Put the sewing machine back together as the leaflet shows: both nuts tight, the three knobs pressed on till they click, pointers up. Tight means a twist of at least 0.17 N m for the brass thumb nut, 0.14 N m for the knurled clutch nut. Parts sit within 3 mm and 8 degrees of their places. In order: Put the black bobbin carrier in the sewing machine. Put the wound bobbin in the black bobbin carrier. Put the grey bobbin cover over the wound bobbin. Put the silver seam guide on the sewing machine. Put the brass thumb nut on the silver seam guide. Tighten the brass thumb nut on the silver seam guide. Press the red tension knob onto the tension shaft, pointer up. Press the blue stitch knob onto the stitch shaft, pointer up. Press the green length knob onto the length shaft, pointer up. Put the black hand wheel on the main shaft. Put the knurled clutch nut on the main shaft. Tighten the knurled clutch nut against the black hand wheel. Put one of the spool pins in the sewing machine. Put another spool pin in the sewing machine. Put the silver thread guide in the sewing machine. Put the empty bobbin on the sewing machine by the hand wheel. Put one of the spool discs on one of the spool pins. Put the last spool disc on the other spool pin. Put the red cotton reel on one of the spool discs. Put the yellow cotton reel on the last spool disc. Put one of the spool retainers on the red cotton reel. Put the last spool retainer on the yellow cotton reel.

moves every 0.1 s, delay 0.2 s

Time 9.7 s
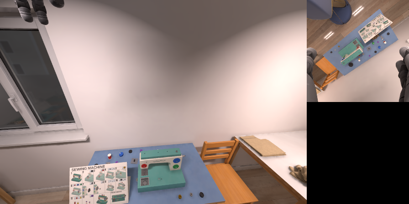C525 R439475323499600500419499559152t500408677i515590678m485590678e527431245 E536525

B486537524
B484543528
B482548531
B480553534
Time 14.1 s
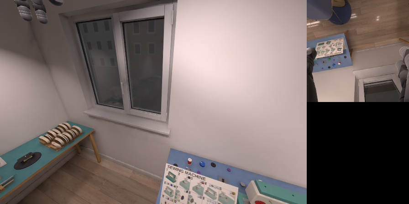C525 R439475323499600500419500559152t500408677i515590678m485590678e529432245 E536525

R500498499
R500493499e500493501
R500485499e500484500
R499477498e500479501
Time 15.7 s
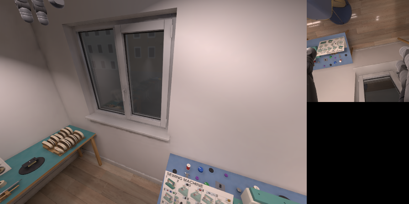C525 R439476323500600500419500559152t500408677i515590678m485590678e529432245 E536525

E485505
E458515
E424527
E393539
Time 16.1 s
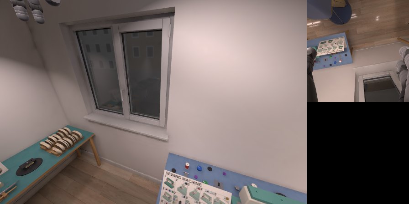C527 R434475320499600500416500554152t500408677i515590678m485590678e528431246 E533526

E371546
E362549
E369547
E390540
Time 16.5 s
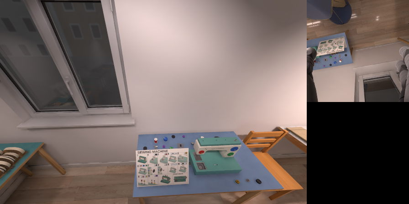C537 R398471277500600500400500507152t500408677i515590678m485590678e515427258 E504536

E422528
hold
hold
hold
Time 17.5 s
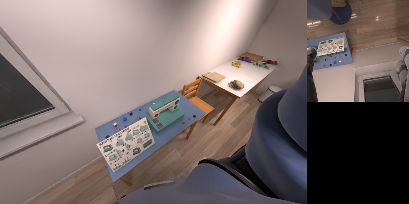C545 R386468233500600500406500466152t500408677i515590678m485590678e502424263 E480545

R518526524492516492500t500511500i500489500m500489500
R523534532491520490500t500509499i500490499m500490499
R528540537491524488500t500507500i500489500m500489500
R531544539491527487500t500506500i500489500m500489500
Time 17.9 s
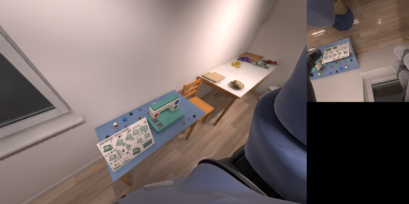C545 R392477240508599490402506483136t500420677i515578679m485578679e506424276 E480545

R532546538493529488500t500506500i500488500m500488500
R532546538495529489500t500507500i500489500m500489500
R532545537496528489500t500507500i500489500m500489500
R532544538497528489500t500508500i500488500m500488500e528499519
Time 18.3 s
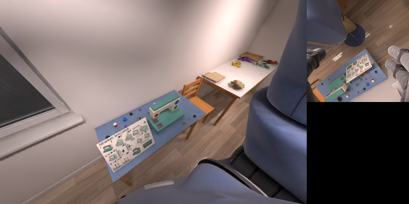C546 R405497256518595473405524521113t500428677i515564678m485564678e517423289 E480545

R532545540499528490500t500508500i500488500m500488500e528497512
R532545541500528491500t500509500i500488500m500488500
R533544540501527491500t500509500i500488500m500488500e529499511
R533543538501526492500t500510500i500488500m500488500e533503522
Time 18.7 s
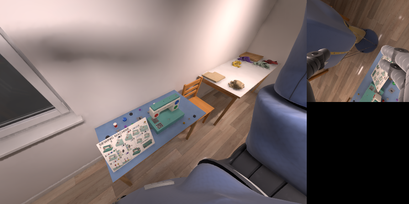C545 R419517274518590460427540556090t500438677i515550678m485550678e529423297 E480545

R534544538502526492500t500509500i500488500m500488500e536506529
R535543538503526493500t500511500i500495500m500495500e537510534
R535543537504525493500t500511500i500494500m500494500e537515538
R535543536505524493500t500512500e537521543
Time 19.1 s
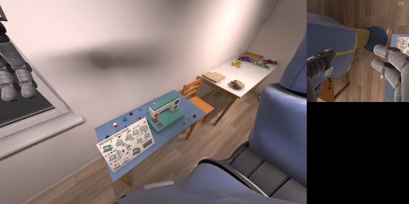C545 R433537291512587453461548579065t500449677i515536678m485536678e544426311 E480545

R534543536505523493500i500499500m500499500e538527548
R535542536506522494500t500507498i500493498m500493498e538531547
R536542536506522494500t500504500i500499500m500499500e537532543
R536541535506521494500t500506499i500496499m500496499e534527531
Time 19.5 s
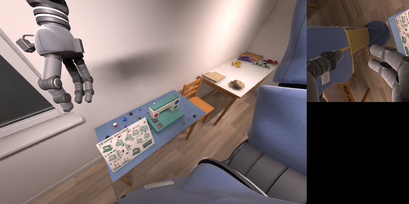C546 R448556308504588453497547588049t500462677i515533678m485533678e561439333 E480545

R536541535506520494500t500512497i500492498m500492498e530523522
R536540534507520494500t500501500i500502500m500502500e530525522
R537540534507520494500i500504501m500504501e534534528
R538540536507519494500e534537527
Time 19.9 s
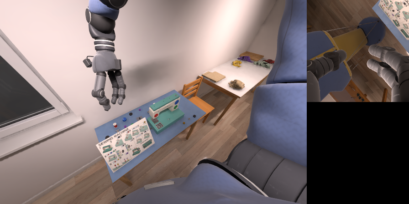C546 R465575324497591458530541586032t500471675i515526677m485526677e576451345 E480545

R538540537506518494500e534540526
R538539536506518494500e534544525
R538539535506518493500e533543522
R538539535506518493500e529533513
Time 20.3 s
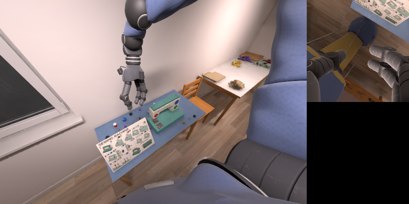C546 R482594340494594466557531576042t500467676i515532678m485532678e592470358 E480545

R538539534506518494500e525525507
R539539534505518494500e525522504
R540540534505518494500
R540541534504518494500
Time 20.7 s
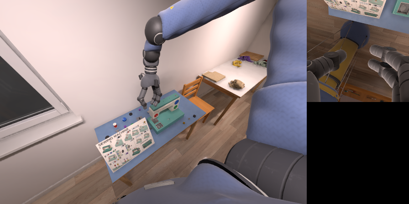C546 R499612355494596473578521559043t500467676i515532678m485532678e604483361 E480545

R540541534504518494500
R541541533504517493500e519525504
R541541531503517494500e517524503
R541541529503518494500e518527503
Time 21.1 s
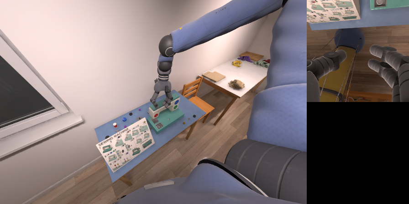C546 R518630370496597478592512537043t500467676i515532678m485532678e614495363 E480545

R543542529503518494500e519528502
R544543529502518494500e518529502
R543542529502518495500e517530502
R544542528502518495500e519533501
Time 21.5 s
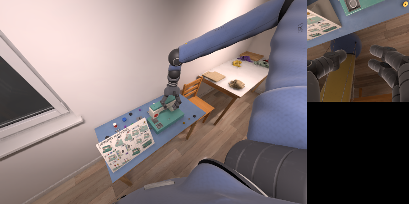C546 R537649382499598480599503512043t500467676i515532678m485532678e622506364 E480545

R544542528502518495500e520536500
R545542528502518496500e519537499
R544541529503518496500e518535498
R545541529503519496500
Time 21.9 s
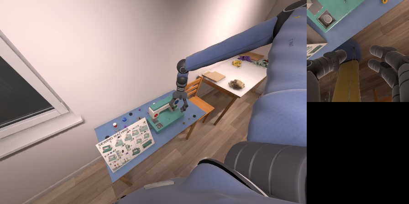C546 R556669394501598479599496485043t500467676i515532678m485532678e630520364 E480545

R545541529503519497500
R545541530504518497500
R545540530504517498500
R546540530505517498500
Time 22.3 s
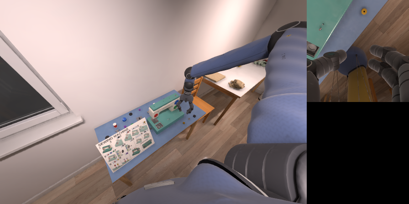C546 R576688405501598481590491458043t500467676i515532678m485532678e635534363 E480545

R546540529506517498500e506528499
R546540529507516498500e502527501
R546540529508515499500
R544539528508514499500
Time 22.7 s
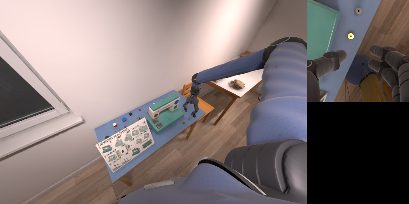C546 R596706417500599485577491437043t500467676i515532678m485532678e638545362 E480545

R541535526509512499500
R534530523509510499500
R525522517507507499500
R516515512506505500500e503522497
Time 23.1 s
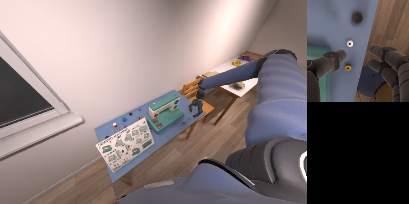C546 R615723428500600494563496422043t500467676i515532678m485532678e639556361 E480545

R506506508e503516497
Re501511499
hold
hold
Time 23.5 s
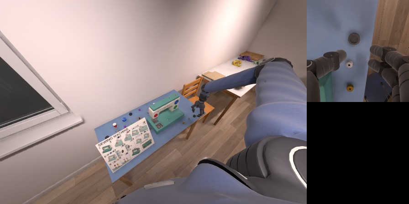C546 R621729432499600499558500419043t500467676i515532678m485532678e641561360 E480545

R499498500
hold
R499497499
R499496499
R499496499
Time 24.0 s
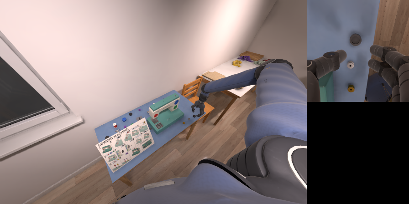C546 R621730433500600500558500419043t500467676i515532678m485532678e641562359 E480545

hold
hold
R502507505e491515507
R505516510e488526508
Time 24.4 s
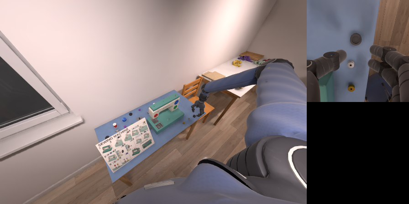C546 R621729433500600500558500419043t500467676i515532678m485532678e642562359 E480545

R505525509e488536506
R503528506e489537503
R501525502e491534501
R500518499e494528499
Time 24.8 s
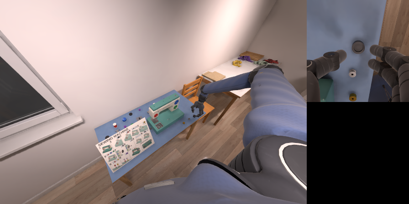C546 R623739437499600499558500419043t500467676i515532678m485532678e638573361 E480545

R500511498e495522500
R499506498e496518500
R499502499
hold
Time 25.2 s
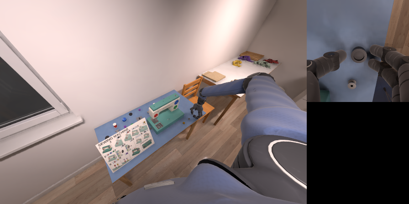C546 R624746437500600500558500419043t500467676i515532678m485532678e637581360 E480545

hold
hold
R499499499
R500500499
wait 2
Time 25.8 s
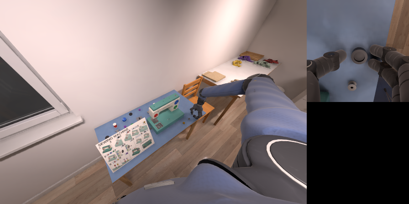C546 R624746437500600500558500419043t500467676i515532678m485532678e637581360 E480545

R499498498t500504500i500496500m500496500
R499496497
R499496498t500504500i500495500m500495500
Rt500504500i500496500m500495500
R499497499t500504500i500496500m500496500
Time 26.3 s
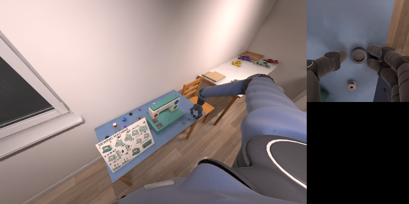C546 R624746437500600500558500419036t500470676i515529678m485529678e638581359 E480545

Rt500504500i500496500m500495500
Rt500504500i500496500m500496500
Rt500504500i500496500m500496500
Rt500504500i500496500m500495500
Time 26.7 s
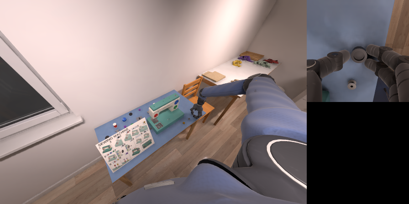C546 R623746437500600500558500419027t500475676i515524678m485523678e638581359 E480545

Rt500501500i500499500m500499500
Rt500503499i500498499m500498499
Rt500505498i500496499m500496499
R500497499
R500495499t500506498m500495499
R499493498
R499492498i500496498
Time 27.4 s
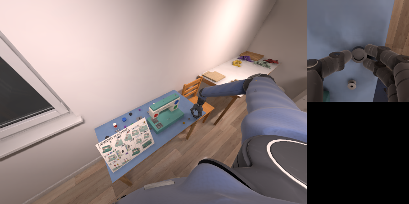C546 R624745437500600500558500419022t500477676i515522678m485521678e638580359 E480545

R500490499
R499489499
R499489498
R499489498
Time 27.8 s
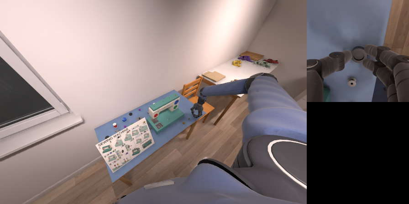C546 R624742437500600501558501419022t500477676i515521677m485521678e640578358 E480545

hold
R500496499
hold
R499498499
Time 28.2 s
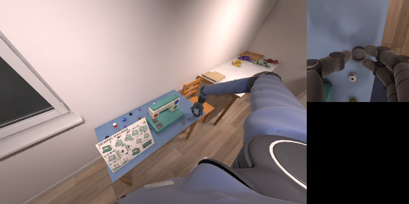C546 R623739437500600500558501419022t500477676i515521677m485521678e641577358 E480545

hold
hold
R500498498
hold
R500498498
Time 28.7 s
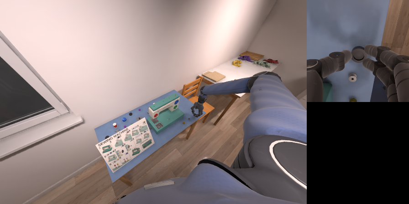C546 R623739437500600500558500419022t500477676i515521677m485521678e641577358 E480545

hold
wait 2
R496487497500501500500
R490476494500502500500
R480467488500505499500
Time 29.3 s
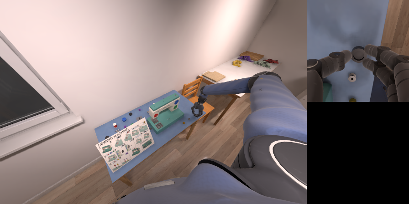C546 R623739436500600500558500418022t500477676i515521677m485521678e642576357 E480545

R469462482500508500500
R459461477500511500500e511484492
R451462474499515500500e506487496
R446466472499519500500e502491499
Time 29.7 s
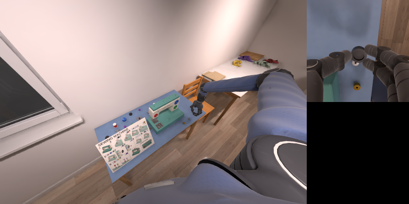C546 R613725431500600501550501413022t500477676i515521677m485521678e649568352 E480545

R445470470499523500500e500496500
R445475470499529500500e496499504
R446480472500533500500e492501508
R449484475500536501500e490502510
